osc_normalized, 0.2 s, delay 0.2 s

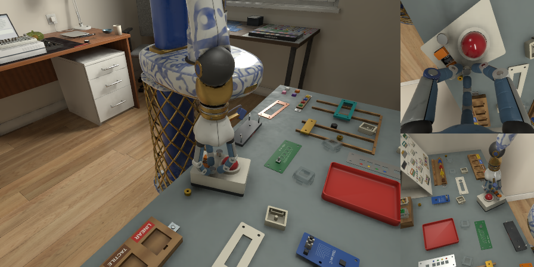R 364 -245 72, -1 0 -100, 88 -47 -1, 21, tips 0 -18 146, 16 9 146, -16 9 146. Base. Camera 709 -555 480, -65 52 -56, 63 78 -2

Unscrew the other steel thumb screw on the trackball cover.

[-0.006, -0.004, -0.001, -0.015, -0.003, -0.716, 0.71, 0.000, 0.000, 0.000, 0.000, 0.000, 0.000, 0.000, 0.000, 0.000, 0.000, 0.000, 0.000]
